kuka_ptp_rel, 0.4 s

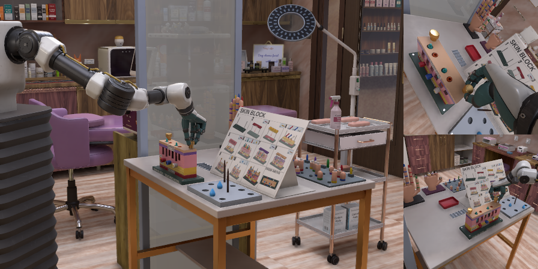R joints -5 63 95 54 -51 14, 440 -543 159, -1 0 -100, 99 -12 -1, 18, tips 13 29 124, 24 62 125, 6 62 125, -10 40 59, -21 40 54. Torso joints 438. Base. Camera -1438 -1453 588, 89 41 -19, 42 -91 0

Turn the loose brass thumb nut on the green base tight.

PTP_REL {A1 9.17, A2 -15.68, A3 0.42, A4 -32.47, A5 -23.44, A6 34.56}
GRIP(3.6)
SET_ring({ring_x 0.1, ring_y 0.9, ring_z -1.8})
SET_little({little_x -0.2, little_y 0.5, little_z -1.1})
